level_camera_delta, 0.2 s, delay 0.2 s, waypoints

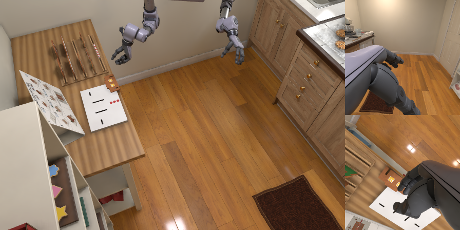R -359 1226 1299, -80 47 -38, 42 88 20, 25, tips 15 27 124, 22 67 125, 5 67 125, -11 40 66, -27 38 59. L 329 1181 1255, -36 72 -59, -65 25 72, 96, tips 15 12 123, 26 -105 124, 5 -106 125, -16 -106 122, -40 -102 103. Base. Camera 1425, -1 81 58, 100 1 0

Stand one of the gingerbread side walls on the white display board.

R500516500500500500499t500501500i500499500m500500500r500500500l500500500 L500500500500499500500 B500501500
